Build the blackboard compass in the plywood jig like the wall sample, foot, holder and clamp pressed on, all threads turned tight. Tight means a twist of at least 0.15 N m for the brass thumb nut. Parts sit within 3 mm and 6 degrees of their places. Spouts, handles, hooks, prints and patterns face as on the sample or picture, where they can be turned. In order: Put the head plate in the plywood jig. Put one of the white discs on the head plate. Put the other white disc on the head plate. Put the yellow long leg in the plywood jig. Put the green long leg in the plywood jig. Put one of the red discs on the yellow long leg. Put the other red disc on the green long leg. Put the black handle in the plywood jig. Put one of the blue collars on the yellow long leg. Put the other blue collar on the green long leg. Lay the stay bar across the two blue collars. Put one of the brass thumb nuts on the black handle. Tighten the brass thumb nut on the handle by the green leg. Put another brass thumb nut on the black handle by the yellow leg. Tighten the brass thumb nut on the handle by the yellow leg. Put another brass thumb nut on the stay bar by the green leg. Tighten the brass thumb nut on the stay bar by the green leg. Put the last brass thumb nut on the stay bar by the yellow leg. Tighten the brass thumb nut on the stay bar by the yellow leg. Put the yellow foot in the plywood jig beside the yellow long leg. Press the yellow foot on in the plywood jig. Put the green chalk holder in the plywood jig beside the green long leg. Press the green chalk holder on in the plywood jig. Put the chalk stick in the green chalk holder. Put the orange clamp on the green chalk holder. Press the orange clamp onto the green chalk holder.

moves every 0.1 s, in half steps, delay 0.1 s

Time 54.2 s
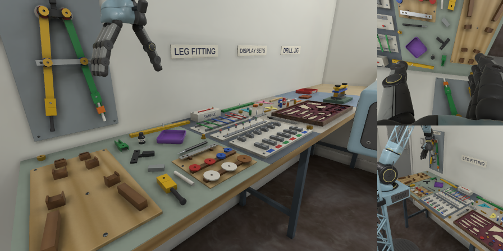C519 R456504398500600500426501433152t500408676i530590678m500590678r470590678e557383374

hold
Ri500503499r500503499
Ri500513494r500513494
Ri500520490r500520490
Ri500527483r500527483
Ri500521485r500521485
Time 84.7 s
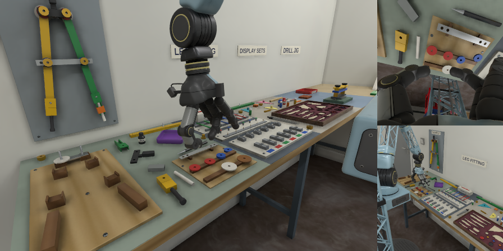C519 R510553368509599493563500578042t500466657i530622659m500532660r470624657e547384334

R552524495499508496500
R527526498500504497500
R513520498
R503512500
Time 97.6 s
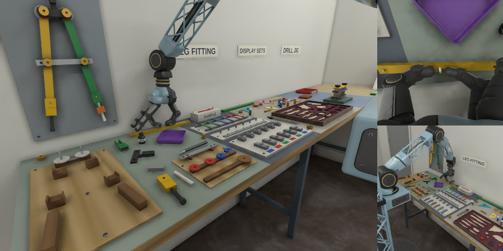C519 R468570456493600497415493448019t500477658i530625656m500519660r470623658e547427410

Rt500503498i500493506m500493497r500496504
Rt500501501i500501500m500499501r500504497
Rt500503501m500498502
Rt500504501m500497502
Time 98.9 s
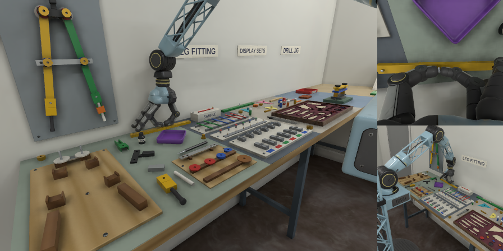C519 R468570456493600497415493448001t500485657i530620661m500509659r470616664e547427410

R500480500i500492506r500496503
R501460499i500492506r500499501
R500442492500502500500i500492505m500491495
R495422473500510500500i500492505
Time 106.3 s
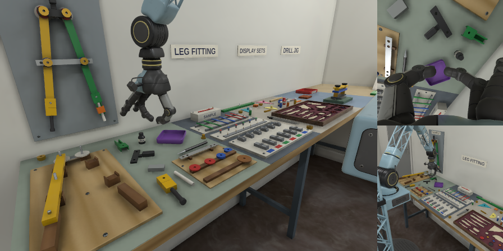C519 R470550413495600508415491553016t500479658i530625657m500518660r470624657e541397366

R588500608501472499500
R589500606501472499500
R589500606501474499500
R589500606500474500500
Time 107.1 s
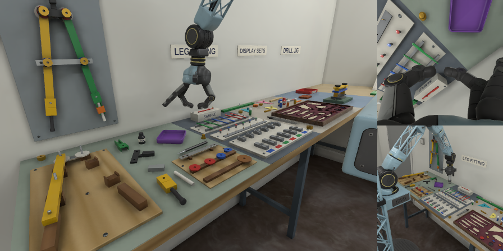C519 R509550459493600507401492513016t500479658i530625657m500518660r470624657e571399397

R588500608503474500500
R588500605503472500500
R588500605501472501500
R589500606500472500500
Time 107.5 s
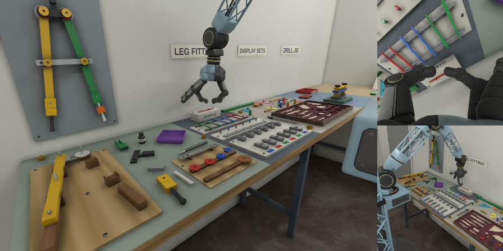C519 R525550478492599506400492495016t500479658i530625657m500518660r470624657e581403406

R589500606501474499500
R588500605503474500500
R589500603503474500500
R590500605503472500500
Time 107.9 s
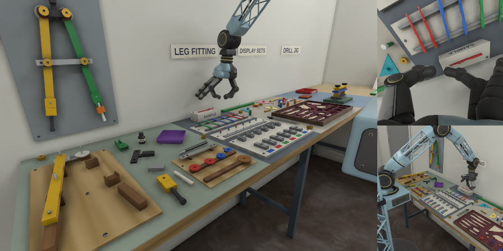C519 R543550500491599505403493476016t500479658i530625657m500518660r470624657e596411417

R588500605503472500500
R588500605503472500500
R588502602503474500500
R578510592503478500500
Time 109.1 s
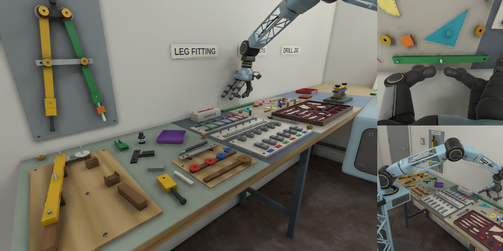C519 R577559541489599503419493442016t500479658i530625657m500518660r470624657e616442438

hold
hold
R500500500
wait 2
R499506499
R497514500
R496526499
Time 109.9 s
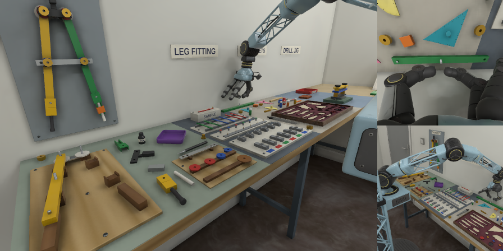C519 R577559540489599503419493442016t500479658i530625657m500518660r470624657e616442438

R494534500
R493538499
R494536500
R494528500
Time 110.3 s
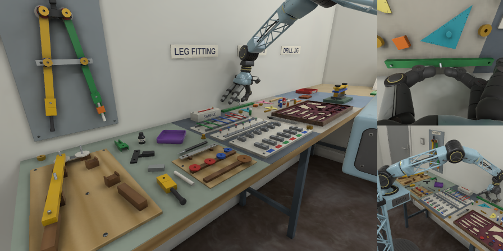C519 R576567540489599503419493442016t500479658i530625657m500518660r470624657e615447440

R497520500
hold
hold
hold
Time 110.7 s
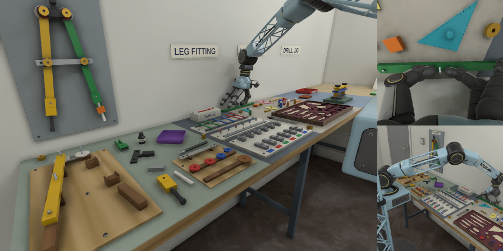C519 R575570540489599503419493442016t500479657i530625657m500518660r470624657e614448441

R500500500t500503500m500497500
Rt500505500m500495500
hold
Rt500504500m500495500
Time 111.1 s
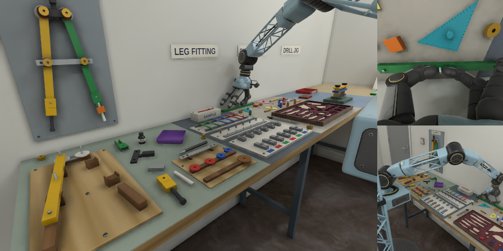C519 R575570541489599503419493442010t500482657i530625657m500515660r470624657e614448441

Rt500503500m500495500
Rt500503500m500495500
Rt500504500m500499500
Rt500501499i500499501m500497498r500499501
Rt500502498i500494505m500494496r500494505
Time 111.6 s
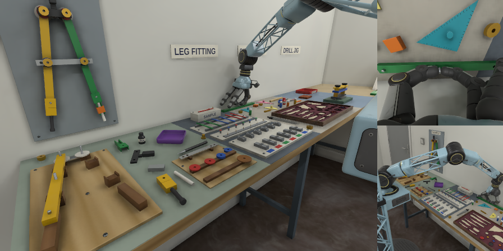C519 R575570541489599503419493442002t500486658i530625657m500511661r470624657e614448441

Rt500504497i500493506m500490494r500493506
R500496500i500492506m500491495r500492506
R500486500t500505497i500492506r500492506
R499470499i500492506m500491496r500492506
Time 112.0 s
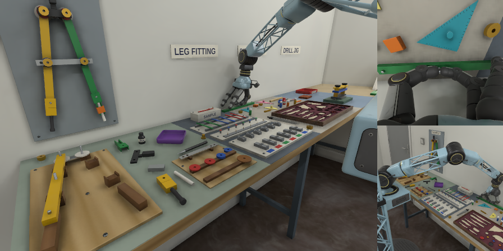C519 R575570541489599503419493442001t500486657i530617663m500510659r470616664e614448441

R499452499i500492505r500492505
R491434489501502501500i500492505r500492505
R481420473500504500500i500492505r500492505
R464416448500510500500i500492505r500492505
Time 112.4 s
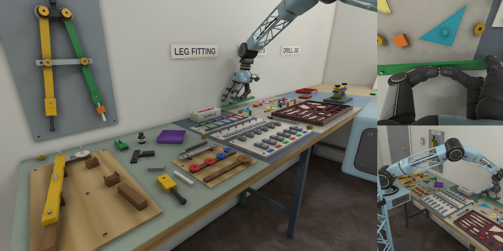C519 R574560539489599504418493443000t500486657i530607670m500509660r470607670e615443438

R441426423500518500500i500492505r500492504
R427444403497522500500
R418462395497524500500r500495502
R412480392497524500500
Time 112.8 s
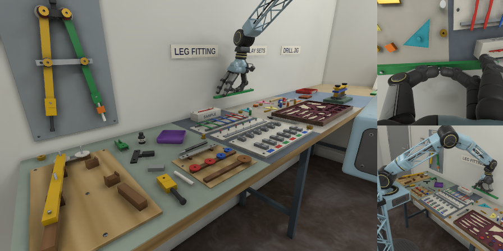C519 R560545520489599506411493456000t500486657i530598675m500509660r470597675e608419425

R412490389499526499500
R412494389499526499500
R412498389499524501500
R412500389499524501500
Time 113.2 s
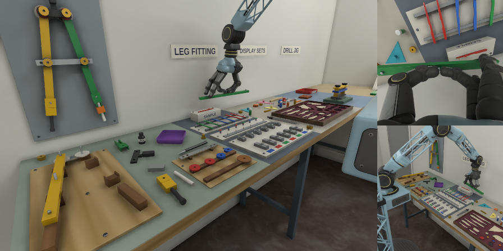C519 R542544498491599508404493473000t500486657i530598676m500509660r470596676e596406413

R414500388497524500500
R411498388499526499500
R414498388499526499500
R414498388500524500500
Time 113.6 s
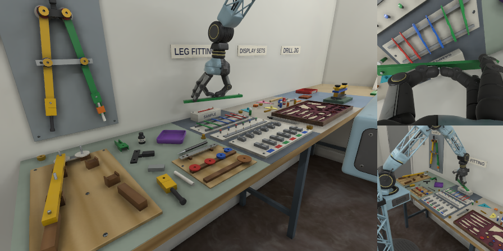C519 R526544478492599509401493489000t500486657i530598676m500509660r470596676e585400404

R414500388499524501500
R412500389497526500500
R412500389497526500500
R412498389499524499500
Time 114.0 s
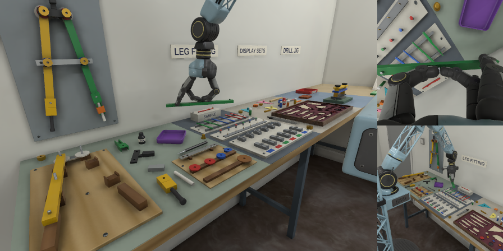C519 R506544452494599510401493510000t500486657i530598676m500509660r470596676e568393388

R414500388500524500500
R414500388500524500500
R415500389500524500500
R415498389499526499500
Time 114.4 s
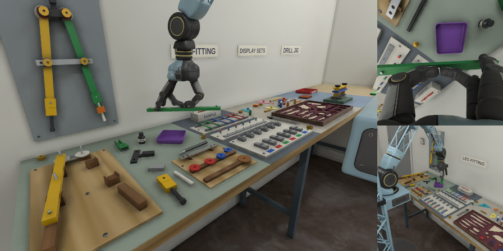C519 R490544432496599511403493525000t500486657i530598676m500509660r470596676e558392378

R414500388497526500500
R414500388499526501500
R415500389500524500500
R412498389500524500500
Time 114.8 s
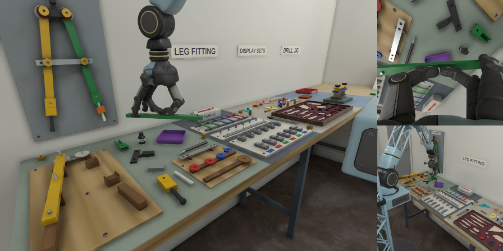C519 R473544410498599511410493542000t500486657i530598676m500509660r470596676e546392365

R412500389500524500500
R415500389500526500500
R415500389499526501500
R419498396499524501500
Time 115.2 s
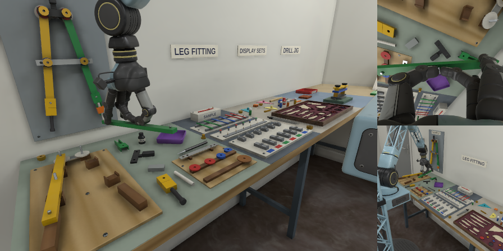C519 R455544387500599511419493558000t500486657i530598676m500509660r470596676e535395351

R428500408500520500500
R440504422500516500500
R451510438500514503500
R468514461500510503500
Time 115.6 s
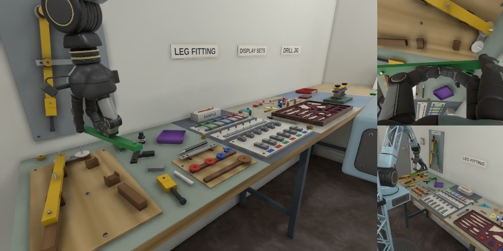C519 R441545369502599511428494569000t500486657i530598676m500509660r470596676e526400340

R484518479
R493514493
R500506500
R501500501
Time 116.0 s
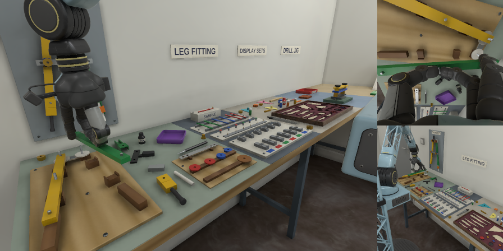C519 R437548365501599511430493571000t500486657i530598676m500509660r470596676e522404337

hold
hold
hold
hold
hold
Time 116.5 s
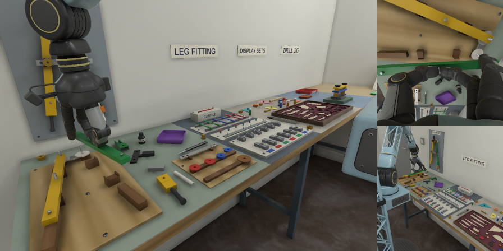C519 R437548365501599511430493571000t500486657i530598676m500509660r470596676e522404337

R500508500500502500500
R500516500503504500500
R500530500504504501500
R500536500504504501500
R500534500503502503500
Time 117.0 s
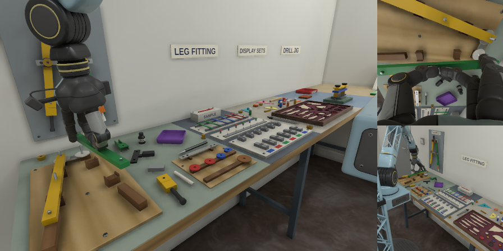C519 R437551365501599513432491572000t500486657i530598676m500509660r470596676e520405336

R500524500
R501518499
R501518501
R500524500
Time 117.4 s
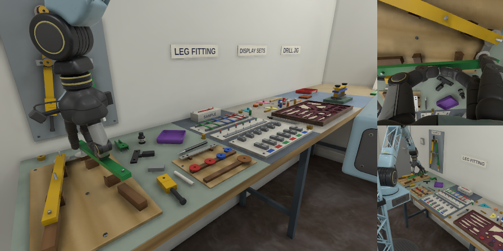C519 R437557365500599514432490573000t500486657i530598676m500509660r470596676e518408335

R500528500
R500526500
R500520500
R500510500
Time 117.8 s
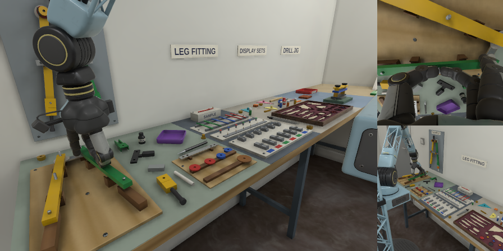C519 R437562365500599514432490573000t500486657i530598676m500509660r470596676e515411335

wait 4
Rt500502499m500495497
Rt500499500m500499500
R501496501m500501500
R501494501
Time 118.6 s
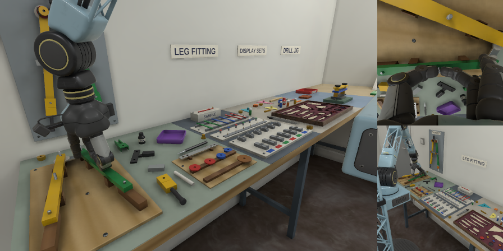C519 R437564365500599514432490573003t500484658i530598676m500510660r470596676e514411335

R501488499t500499500m500501500
R501482499m500501499
R500466500t500495499i500502499m500505499r500502499
R504454501t500492500i500514492m500510500r500515492
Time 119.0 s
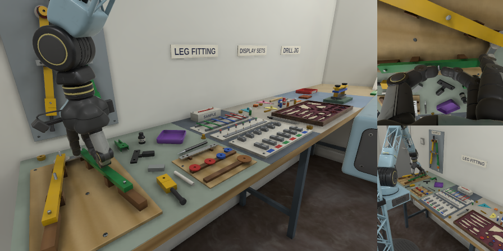C519 R437561365500599514432490573005t500484658i530598676m500512660r470596676e515410335

R527448501499500499500t500489501i500515491m500512501r500520488
R554452502497498500500t500488501i500513491m500512500r500519488
R581468503494498500500t500492500i500510493m500508500r500514490
R599486504493496499500t500496500i500511491r500510493
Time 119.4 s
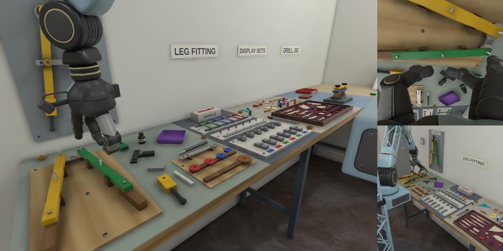C519 R444551365499599513432490572030t500472658i530613666m500525660r470616664e523403335

R608498504493496499500i500509492r500506495
R608500504493496499500i500506495
R608498504493498499500r500502498
R605500504491496497500i500501499
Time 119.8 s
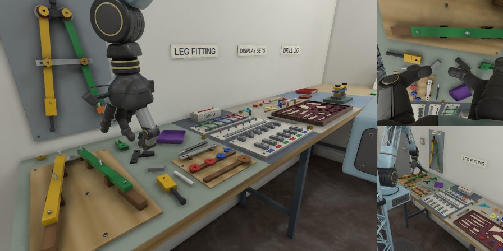C519 R466550365499600508430494571035t500470658i530624657m500528660r470622660e535393339

R606500506491496497500
R606502506493496499500i500501499
R599510504493498499500i500504496
R589520503494498497500r500503497
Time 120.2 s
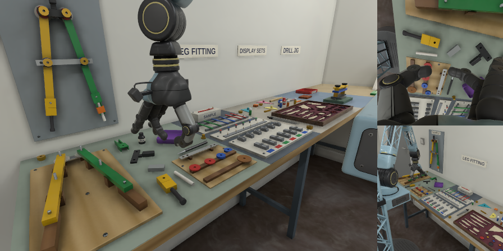C519 R490551366499600502428498569035t500470658i530622659m500528660r470623659e549384344

R567532503
R542536502497498497500
R520532500
R507524501
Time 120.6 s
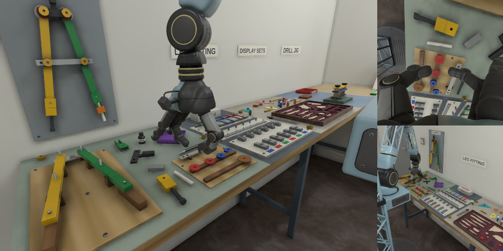C519 R500557366500600500427500568035t500470658i530622659m500528660r470622659e550385347

R503512500500500500500
hold
hold
hold
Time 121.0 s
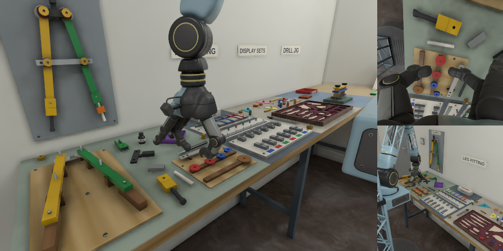C519 R500559366500600500427500568035t500470658i530622659m500528660r470622659e548386349

hold
R500506500
R500514500
R499526501
R499536501
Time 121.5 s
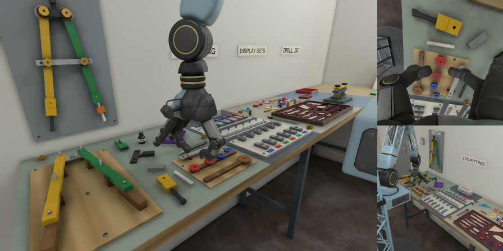C519 R500561366500600500427500568035t500470658i530622659m500528660r470622659e547387349

R500540500
R500536500
R500528500
R500520500
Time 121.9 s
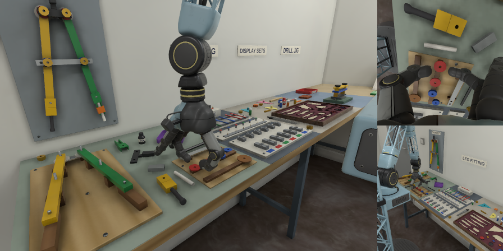C519 R500569367501600500427500568035t500470658i530622659m500528660r470622659e539392352

hold
hold
hold
hold
